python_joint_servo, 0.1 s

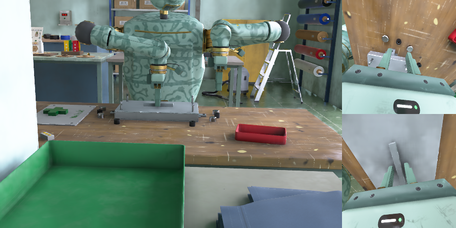R joints 112 12 -102 107 -113 93 -24, 428 1 51, -1 0 -100, 100 0 -1, 29. L joints 122 57 -101 122 134 -107 9, 449 239 125, 0 0 -100, 100 1 0, 38. Torso joints 206. Base. Camera 1954 113 377, -97 -4 -24, -4 100 2
right.servo_j([1.959, 0.218, -1.785, 1.874, -1.975, 1.623, -0.423])
right.gripper.move(0.029)
left.servo_j([2.128, 0.987, -1.754, 2.135, 2.341, -1.874, 0.163])
left.gripper.move(0.038)
torso.move(0.206)
base.move(0.000, 0.000, 0.000)

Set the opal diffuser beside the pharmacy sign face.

right.servo_j([1.958, 0.214, -1.785, 1.871, -1.974, 1.623, -0.423])
right.gripper.move(0.000)
